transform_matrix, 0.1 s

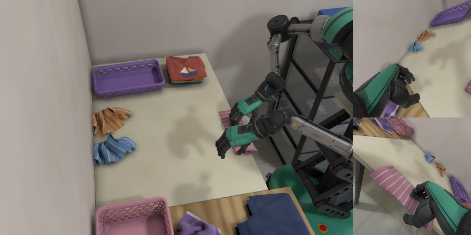R 456 -133 774, 8 0 -100, 99 15 8, 50, tips 15 14 124, 21 79 125, 4 80 125, -12 80 122, -28 82 109. L 604 109 926, 9 -4 -100, -93 35 -9, 36, tips 15 -22 124, 21 -72 125, 4 -72 125, -13 -73 122, -28 -75 109. Base. Camera 926 780 1772, -15 -70 -69, -98 20 0
right matrix: -0.148 0.986 0.080 0.456 0.989 0.148 0.000 -0.133 -0.012 0.079 -0.997 0.774; gripper: 0.050; thumb: 0.015 0.014 0.124; index: 0.021 0.079 0.125; middle: 0.004 0.080 0.125; ring: -0.012 0.080 0.122; little: -0.028 0.082 0.109
left matrix: -0.352 -0.932 0.085 0.604 -0.936 0.350 -0.035 0.109 0.003 -0.092 -0.996 0.926; gripper: 0.036; thumb: 0.015 -0.022 0.124; index: 0.021 -0.072 0.125; middle: 0.004 -0.072 0.125; ring: -0.013 -0.073 0.122; little: -0.028 -0.075 0.109
base: 0.000 0.000 0.000

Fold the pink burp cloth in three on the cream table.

right matrix: -0.146 0.969 0.198 0.455 0.989 0.145 0.019 -0.135 -0.010 0.199 -0.980 0.769; gripper: 0.051; little: -0.027 0.082 0.109
left matrix: -0.351 -0.932 0.085 0.604 -0.936 0.350 -0.035 0.109 0.003 -0.092 -0.996 0.926; gripper: 0.035; index: 0.021 -0.071 0.125; middle: 0.004 -0.073 0.125; ring: -0.013 -0.074 0.122
